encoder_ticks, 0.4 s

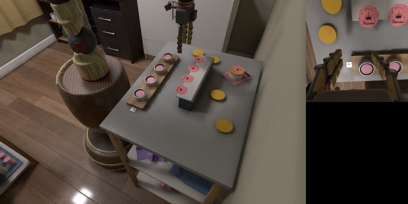R joints -7 -5 28 100 0 56 29, 505 54 103, 0 -1 -100, -38 -93 1, 74. Torso joints 32. Base. Camera 476 -729 601, -12 64 -76, 99 10 -7
1973,1991,2369,3188,2044,2690,2379,74,32,0,0,2048

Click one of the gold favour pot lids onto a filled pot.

1921,2105,2356,3077,2048,2694,2429,74,32,0,0,2048
